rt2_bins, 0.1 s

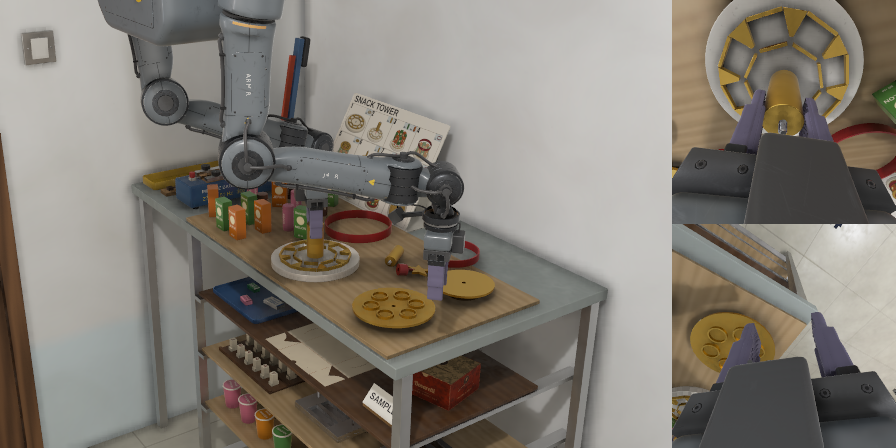R 332 -398 158, 0 0 -100, -74 -67 0, 57. L 368 84 99, 0 0 -100, 42 91 0, 39. Base. Camera -731 -1584 935, 53 76 -38, 82 -57 1

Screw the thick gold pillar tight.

0 128 128 128 128 128 128 101 128 128 128 127 129 84 164 128 128 128
